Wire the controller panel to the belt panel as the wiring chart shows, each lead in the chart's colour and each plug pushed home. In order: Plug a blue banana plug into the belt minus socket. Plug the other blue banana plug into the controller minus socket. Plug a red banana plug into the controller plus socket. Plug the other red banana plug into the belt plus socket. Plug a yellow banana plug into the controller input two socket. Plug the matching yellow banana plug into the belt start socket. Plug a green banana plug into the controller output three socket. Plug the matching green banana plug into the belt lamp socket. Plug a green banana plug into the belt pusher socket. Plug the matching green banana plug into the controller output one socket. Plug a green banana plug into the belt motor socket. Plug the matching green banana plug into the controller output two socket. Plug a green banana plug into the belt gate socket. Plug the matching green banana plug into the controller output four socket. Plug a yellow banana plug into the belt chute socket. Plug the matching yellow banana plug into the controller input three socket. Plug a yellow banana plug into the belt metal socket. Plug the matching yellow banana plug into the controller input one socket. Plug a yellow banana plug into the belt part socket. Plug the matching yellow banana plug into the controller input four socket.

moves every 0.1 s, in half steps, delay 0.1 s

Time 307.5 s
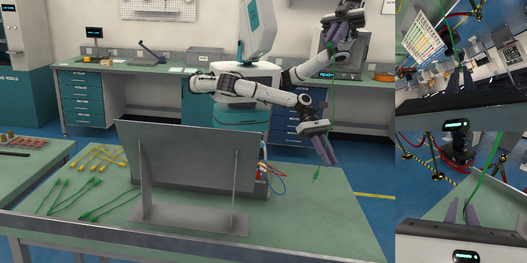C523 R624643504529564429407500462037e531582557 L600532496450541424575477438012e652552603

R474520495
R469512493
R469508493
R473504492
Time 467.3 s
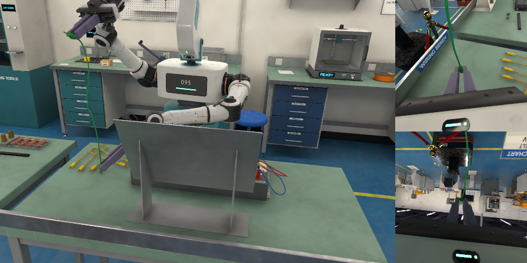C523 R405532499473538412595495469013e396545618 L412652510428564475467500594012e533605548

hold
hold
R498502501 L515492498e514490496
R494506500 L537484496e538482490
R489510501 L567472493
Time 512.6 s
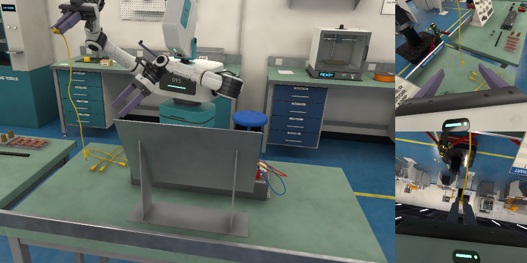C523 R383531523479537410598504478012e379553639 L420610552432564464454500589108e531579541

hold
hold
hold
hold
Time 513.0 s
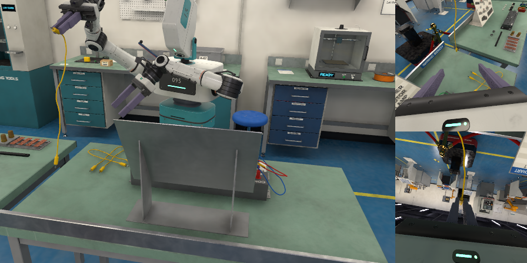C523 R383531523479537410598504478012e379553639 L420610552432564464454500589108e531579541

hold
hold
hold
hold
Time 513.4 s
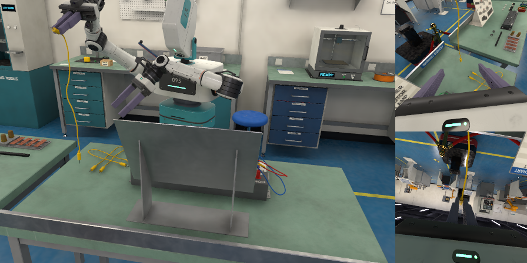C523 R383531523479537410598504478012e379553639 L420610552432564464454500589108e531579541

hold
hold
hold
hold
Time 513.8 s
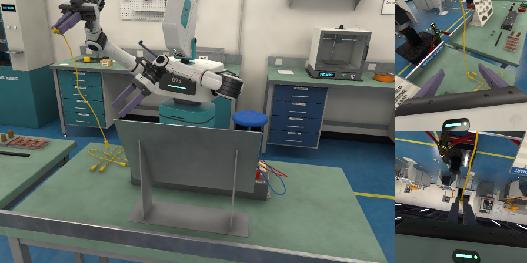C523 R383531523479537410598504478012e379553639 L420610552432564464454500589108e531579541

hold
hold
hold
hold
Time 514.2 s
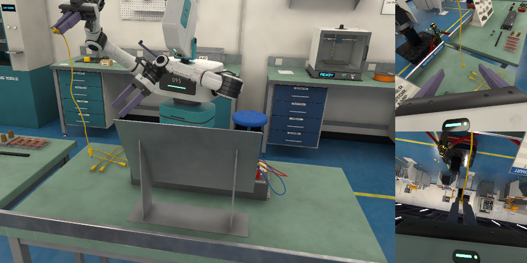C523 R383531523479537410598504478012e379553639 L420610552432564464454500589108e531579541

hold
hold
hold
hold
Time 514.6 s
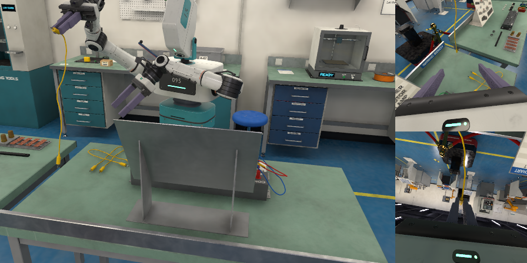C523 R383531523479537410598504478012e379553639 L420610552432564464454500589108e531579541

hold
hold
hold
hold
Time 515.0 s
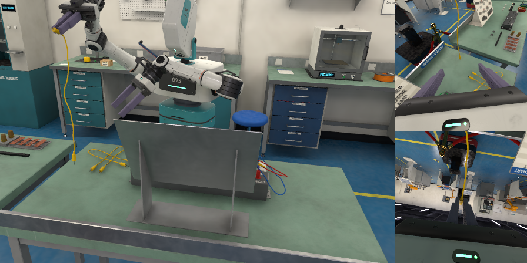C523 R383531523479537410598504478012e379553639 L420610552432564464454500589108e531579541

hold
hold
hold
hold
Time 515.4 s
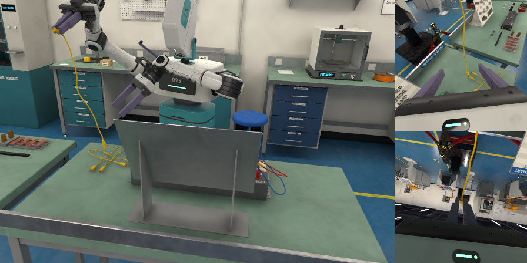C523 R383531523479537410598504478012e379553639 L420610552432564464454500589108e531579541

hold
hold
hold
hold
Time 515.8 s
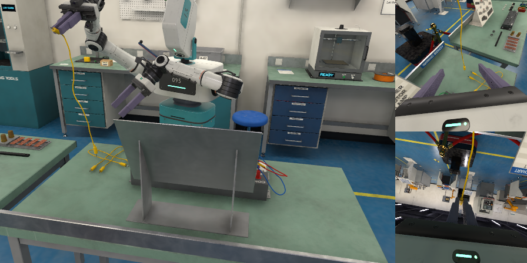C523 R383531523479537410598504478012e379553639 L420610552432564464454500589108e531579541

hold
hold
hold
hold
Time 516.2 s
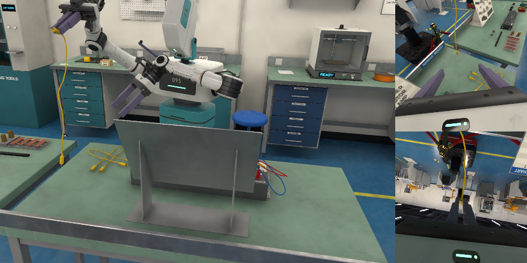C523 R383531523479537410598504478012e379553639 L420610552432564464454500589108e531579541

hold
hold
hold
hold
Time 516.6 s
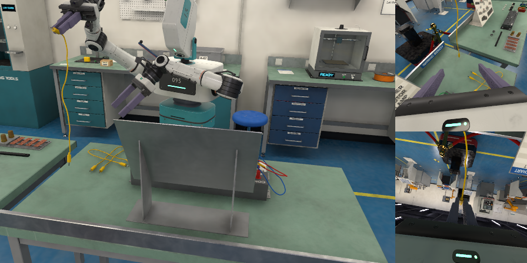C523 R383531523479537410598504478012e379553639 L420610552432564464454500589108e531579541

hold
hold
hold
hold
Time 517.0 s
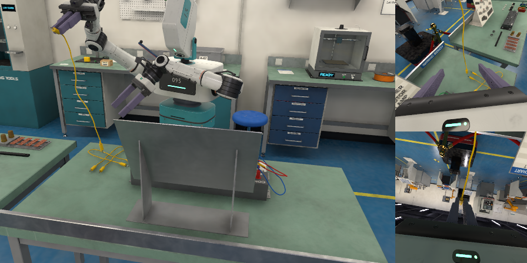C523 R383531523479537410598504478012e379553639 L420610552432564464454500589108e531579541

hold
hold
hold
hold
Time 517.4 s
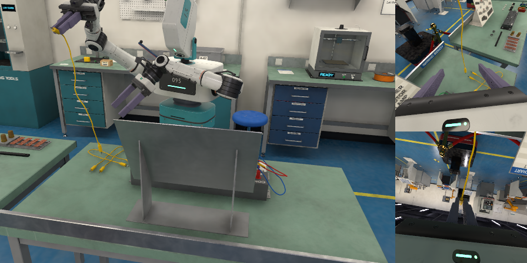C523 R383531523479537410598504478012e379553639 L420610552432564464454500589108e531579541

hold
hold
hold
hold
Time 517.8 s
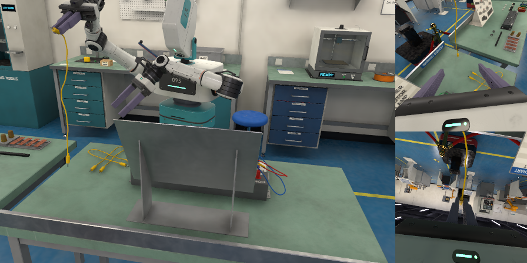C523 R383531523479537410598504478012e379553639 L420610552432564464454500589108e531579541

hold
hold
hold
hold
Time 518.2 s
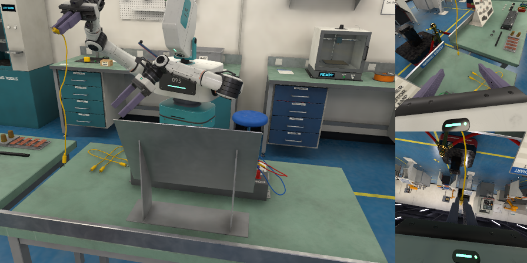C523 R383531523479537410598504478012e379553639 L420610552432564464454500589108e531579541

hold
hold
hold
hold
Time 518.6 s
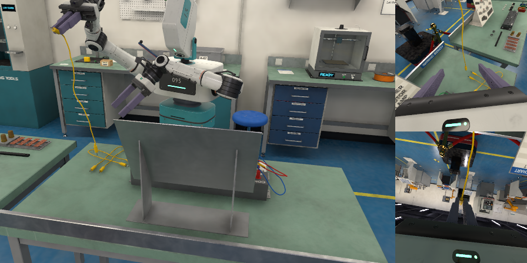C523 R383531523479537410598504478012e379553639 L420610552432564464454500589108e531579541

hold
hold
hold
hold
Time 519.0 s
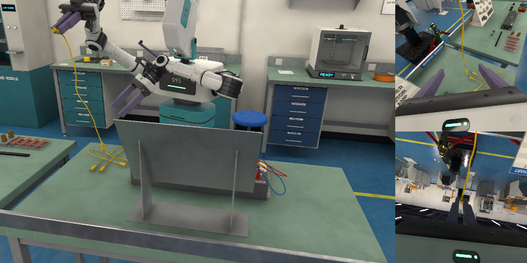C523 R383531523479537410598504478012e379553639 L420610552432564464454500589108e531579541

hold
hold
hold
hold
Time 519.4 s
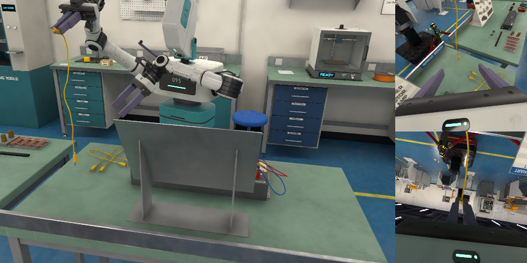C523 R383531523479537410598504478012e379553639 L420610552432564464454500589108e531579541

hold
hold
hold
hold
